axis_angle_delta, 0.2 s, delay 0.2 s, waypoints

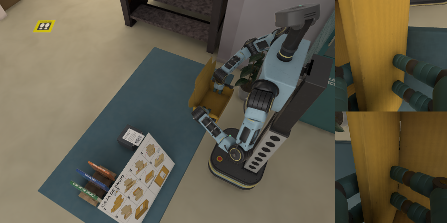R 320 -110 817, 0 -30 -95, 3 95 -30, 3, tips 19 -14 128, 19 5 124, -19 5 124, -19 -14 128. L 324 139 819, -1 -52 -85, 4 85 -52, 8, tips 18 9 125, 19 -16 128, -19 -16 129, -19 8 125. Base. Camera 108 932 2121, 29 -46 -84, -88 -48 -4

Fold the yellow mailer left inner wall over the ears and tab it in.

right position: 0.3 0.0 -0.2; rotation: -0.11 0.83 0.55 0.5; gripper: 0.0; thumb: 0.0 1.7 -0.8; index: 0.0 -1.9 -1.1; middle: 0.0 -2.0 -1.1; ring: 0.0 3.0 -1.7
left position: 0.3 0.0 -0.2; rotation: -0.25 -0.91 -0.32 0.1; gripper: 0.0; thumb: 0.0 -0.8 -0.4; index: 0.0 3.0 -1.5; middle: 0.0 3.1 -1.7; ring: 0.0 -2.0 -1.1
base: 0.1 0.0 0.0
